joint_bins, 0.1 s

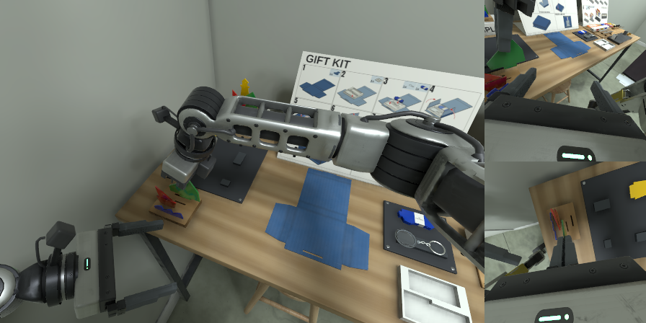R joints 72 2 -83 80 -111 72 11, 444 130 115, 12 33 -94, 92 -40 -2, 2. L joints -33 29 9 130 91 -59 -72, 287 140 110, 38 -86 -35, -92 -39 -5, 106. Torso joints 463. Base. Head 0 46. Camera 120 1 517, 69 0 -72, 1 -100 0

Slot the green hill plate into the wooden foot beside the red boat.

127 127 127 126 127 127 128 0 128 128 128 128 128 128 128 246 128 128 128 128 128 128
